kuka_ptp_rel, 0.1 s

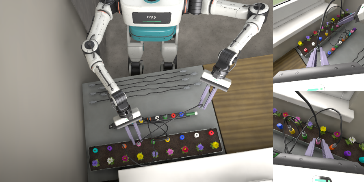R joints 95 14 -94 51 85 -46 14, 771 -53 911, 64 31 -71, 45 -90 0, 27. L joints 126 61 -114 102 95 -51 18, 602 262 1005, 65 -29 -71, -41 -91 0, 14. Torso joints 241. Base. Camera 919 28 2081, -33 -8 -94, -5 100 -6

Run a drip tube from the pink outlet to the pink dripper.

R: PTP_REL {A1 1.77, A2 3.03, A3 -0.22, A4 5.00, A5 -0.54, A6 -1.21, A7 2.34}
L: PTP_REL {A1 1.94, A2 -2.04, A3 0.14, A4 1.10, A5 0.19, A6 -1.05, A7 3.31}
L: GRIP(0.1)
